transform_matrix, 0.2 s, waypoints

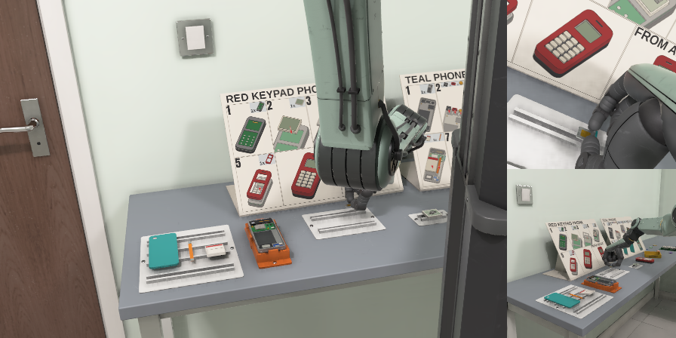R 100 -524 821, 18 7 -98, 35 -94 0, 1, tips 23 41 128, 25 70 131, 8 52 82, -13 49 73. Base. Camera 8 562 1350, 27 -89 -37, -96 -26 -6
matrix: 0.918 0.353 0.180 0.100 0.346 -0.936 0.068 -0.524 0.192 0.000 -0.981 0.821; gripper: 0.001; thumb: 0.023 0.041 0.128; index: 0.025 0.070 0.131; middle: 0.008 0.052 0.082; ring: -0.013 0.049 0.073
base: 0.000 0.000 0.000

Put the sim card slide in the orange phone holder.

matrix: 0.918 0.353 0.180 0.101 0.347 -0.935 0.069 -0.523 0.193 -0.001 -0.981 0.823; gripper: 0.000; thumb: 0.023 0.045 0.126; index: 0.025 0.065 0.128; middle: 0.008 0.052 0.080; ring: -0.013 0.050 0.071
